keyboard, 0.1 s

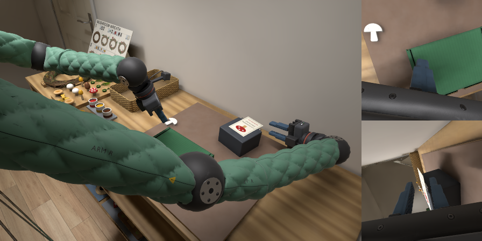R 346 544 683, -58 22 79, 13 98 -18, 30. L -62 484 667, 40 91 12, 28 0 -96, 0. Base. Camera 643, 0 59 80, 100 0 0

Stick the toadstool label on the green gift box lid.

-
